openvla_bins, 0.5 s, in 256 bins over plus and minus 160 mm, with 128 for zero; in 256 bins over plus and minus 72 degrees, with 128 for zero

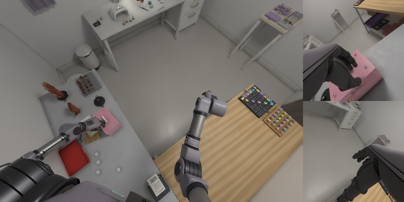R 337 7 788, 0 36 93, 38 -86 33, 96, tips 15 -12 123, 26 105 124, 5 106 125, -16 106 122, -40 102 103. L -373 194 877, 1 37 93, -84 51 -20, 29, tips 15 -25 124, 22 -69 126, 5 -69 125, -11 -40 66, -27 -38 59. Base. Camera 1052, 0 -36 -93

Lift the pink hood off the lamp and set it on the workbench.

128 128 128 128 128 128 255 128 128 128 128 128 128 128 128 128 128 128 128 128 128 128 136 83 145 128 122 113 78 128 128 128 128 128 128 128 128 128 128 128 128 128 128 128 128 128 128
